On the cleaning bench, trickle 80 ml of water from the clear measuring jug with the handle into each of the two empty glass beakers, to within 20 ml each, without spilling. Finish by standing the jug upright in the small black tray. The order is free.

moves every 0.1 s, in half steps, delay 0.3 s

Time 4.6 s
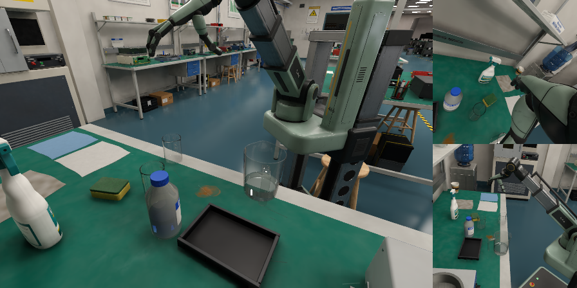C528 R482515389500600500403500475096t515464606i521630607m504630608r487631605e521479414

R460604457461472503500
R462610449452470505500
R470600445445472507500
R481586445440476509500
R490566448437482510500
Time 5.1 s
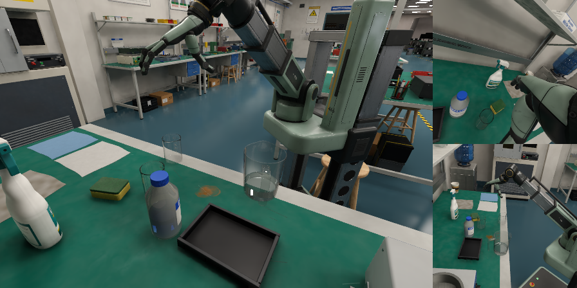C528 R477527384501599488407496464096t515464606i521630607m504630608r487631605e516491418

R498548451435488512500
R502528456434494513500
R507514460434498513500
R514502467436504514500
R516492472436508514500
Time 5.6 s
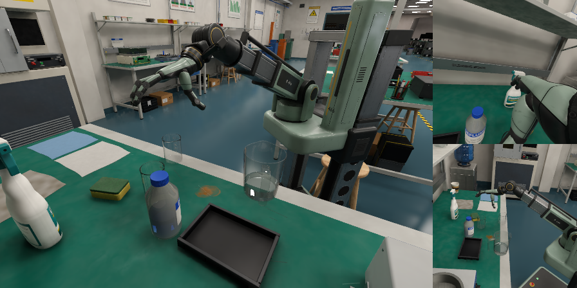C528 R473543371500588452414475455096t515464606i521630607m504630608r487631605e513517426

R520486479439514513500
R522480486439518511500
R523478493442522508500
R528480499445526507500
R533482503448530503500
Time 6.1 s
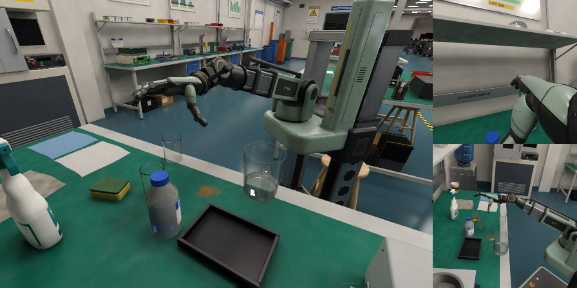C528 R476543362492559420417451472096t515464606i521630607m504630608r487631605e519535429

R535486508453532501500
R540490512456536498500
R547498516460540493500
R559506518462542489500
R571516520465544484500
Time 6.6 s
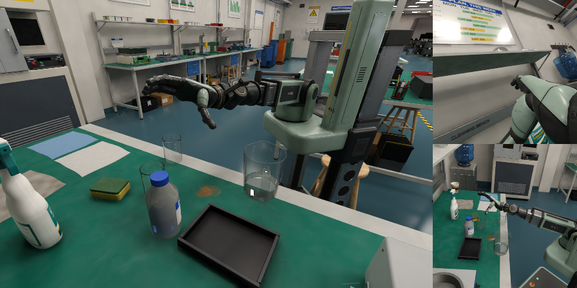C528 R481538361475525407418443507096t515464606i521630607m504630608r487631605e531547426

R581526522470546481500
R594536522479544476500
R605544521484542471500
R617548523490540467500
R625552524493538466500
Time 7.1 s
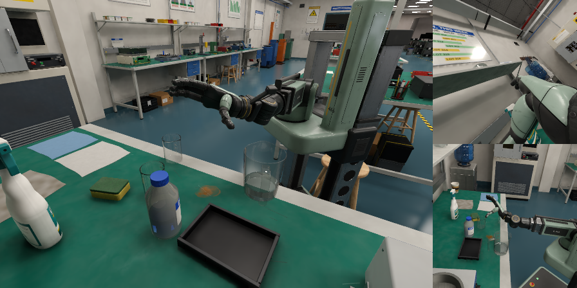C528 R492538365449504414422455544096t515464606i521630607m504630608r487631605e550553419

R631552526498536463500
R635550527500534462500
R633546531503530461500
R632544535503528459500
R624540538505528460500
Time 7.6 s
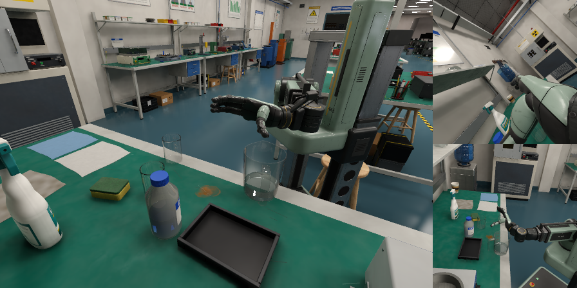C528 R514549370429511431431476568096t515464606i521630607m504630608r487631605e575554412

R614534539505528461500
R596524539504528463500
R576518537502526469500
R553510531500522475500
R533506522500516481500
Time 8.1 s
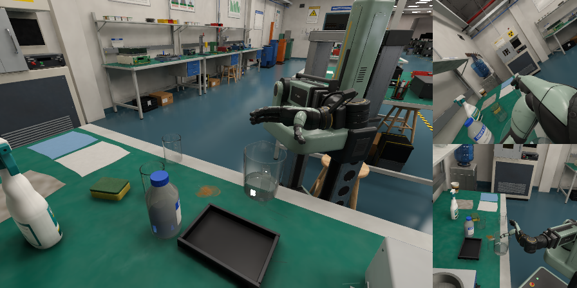C528 R540559378422533447442491581096t515464606i521630607m504630608r487631605e595550409

hold
R504498506
hold
hold
hold
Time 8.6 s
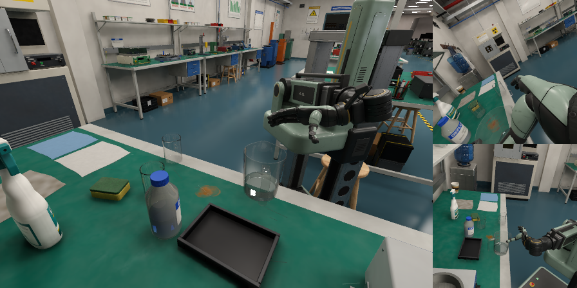C528 R551562384422546458453499588096t515464606i521630607m504630608r487631605e602546407

hold
hold
R495496502
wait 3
R493518502i500498502m500499501r500498501
R489540502t500502502r500496503
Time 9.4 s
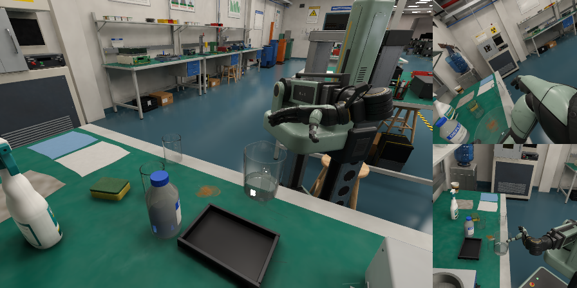C528 R551562384422547459453500588096t515464606i521630607m504630608r487631605e602545406

R482568504500498500500t500507505i500494503m500497501
R475586506498496499500t500501501i500497502m500499501r500499501
R467600504498494499500t500501501i500497502r500499501
R461606497t500511507i500492505m500496502
R454596486501496498500t500499500i500501500m500499501
R446582477t500503502i500499501m500498501
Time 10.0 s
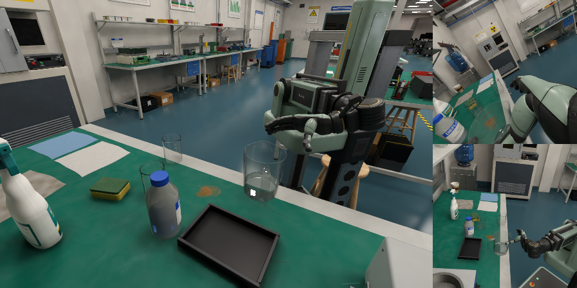C528 R549571385422546458452499588096t515468610i521625610m504628609r487627607e600552407

R447556476t500494497i500505497m500501501
R453532477
R467514485
hold
hold
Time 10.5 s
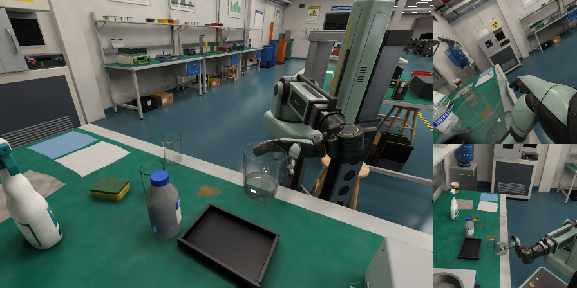C528 R540589382423546456450500587096t515470612i521624612m504626611r487627608e594566406

hold
hold
Rt500502502i500498502m500497502r500498502
Rt500506504i500495504m500494504r500495504
Ri500495504m500494504r500495504
Rt501500500i500494504m500495504r500494504
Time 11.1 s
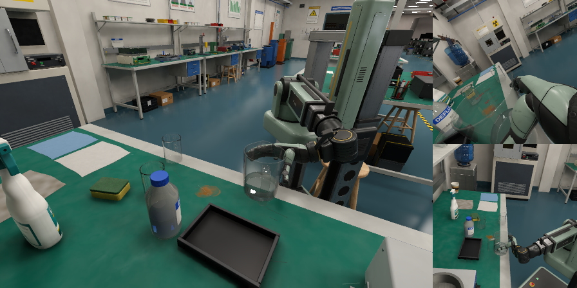C528 R536591379423547456450500587096t515467610i521626610m504627612r487627608e591567404

Rt500498498i500495504m500495504r500495504
Rt500497498i500499501m500495504r500495504
Ri500502499m500495504r500495503
Rm500495503r500494504
Ri500501499m500494503r500494503
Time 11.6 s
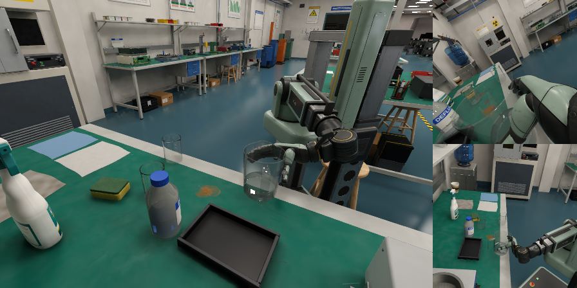C528 R536591379423547456450500587096t515470613i521620615m504620617r488620613e591567404

Rm500494503r500495503
Rm500495503r500495503
Rm500495503r500496502
Rm500495502r500495502
Rm500495501r500495501
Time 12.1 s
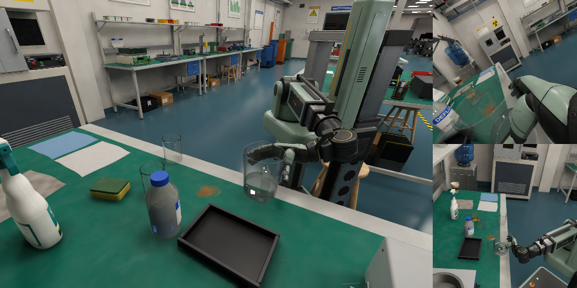C528 R536591379423547456450500587096t515468611i521621615m504611623r488611619e591567404

Rm500495500
Rr500495500
Rm500496500r500496500
R497498501t500513507i500492504r500504500
Rt501528513i500483507m500490501
Rt502541513i500476508m500486501
